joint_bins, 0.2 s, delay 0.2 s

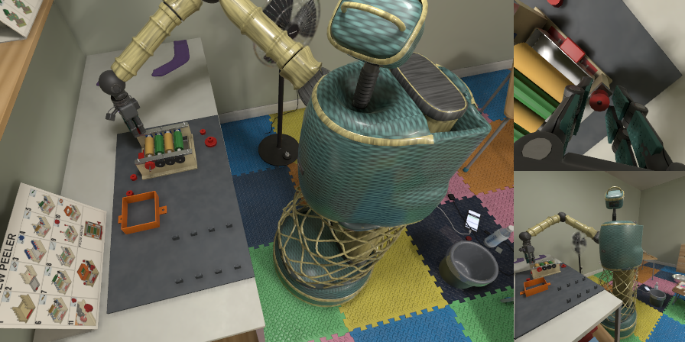R joints 134 41 26 94 -55 -61 -4, 783 -396 132, -1 0 -100, 49 -87 -1, 30. Torso joints 554. Base. Camera 434 568 1012, -9 -58 -81, -98 20 -4

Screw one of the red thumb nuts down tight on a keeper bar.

121 135 141 128 118 120 50 69 129 128 128 128
